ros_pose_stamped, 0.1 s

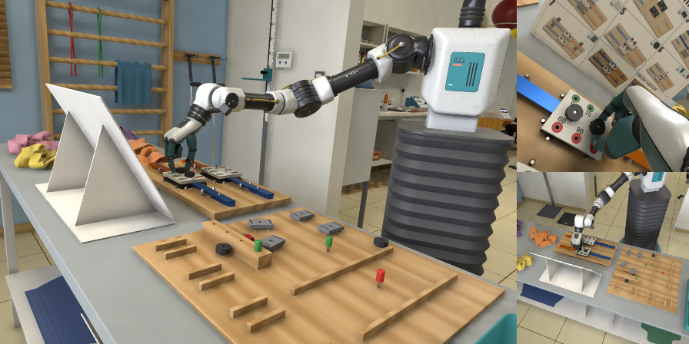R 453 -713 60, 0 0 -100, 87 -50 0, 15, tips 14 25 125, 15 66 126, 7 45 69, -10 42 62, -21 41 56. Base. Camera 1344 -165 315, -91 -32 -24, -35 93 7
pose: {position: {x: 0.4529, y: -0.7130, z: 0.0597}, orientation: {x: -0.866, y: -0.500, z: -0.003, w: 0.001}}
gripper: {position: 0.0152}
thumb: {thumb_x: 0.0144, thumb_y: 0.0253, thumb_z: 0.1245}
index: {index_x: 0.0151, index_y: 0.0663, index_z: 0.1257}
middle: {middle_x: 0.0068, middle_y: 0.0447, middle_z: 0.0694}
ring: {ring_x: -0.0101, ring_y: 0.0418, ring_z: 0.0618}
little: {little_x: -0.0214, little_y: 0.0412, little_z: 0.0556}
base: {forward: 0.0000, left: 0.0000, turn_left: 0.000}

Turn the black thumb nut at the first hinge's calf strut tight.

pose: {position: {x: 0.4529, y: -0.7129, z: 0.0600}, orientation: {x: -0.866, y: -0.500, z: -0.003, w: 0.001}}
gripper: {position: 0.0158}
thumb: {thumb_x: 0.0056, thumb_y: 0.0260, thumb_z: 0.1245}
index: {index_x: 0.0247, index_y: 0.0663, index_z: 0.1257}
middle: {middle_x: 0.0068, middle_y: 0.0447, middle_z: 0.0685}
ring: {ring_x: -0.0102, ring_y: 0.0417, ring_z: 0.0609}
little: {little_x: -0.0214, little_y: 0.0412, little_z: 0.0552}
